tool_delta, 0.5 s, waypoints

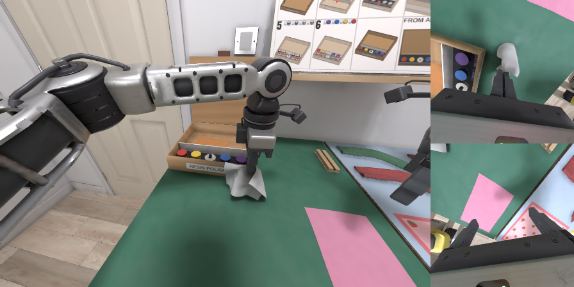R 355 199 183, 0 100 0, 82 0 57, 110. L 92 249 277, 0 100 1, -10 1 -100, 2. Base. Head 3 33. Camera 366, 0 55 84, 100 0 0

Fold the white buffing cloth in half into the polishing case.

R500500500500500500501 L486534519504500501499 B500500500 E500500
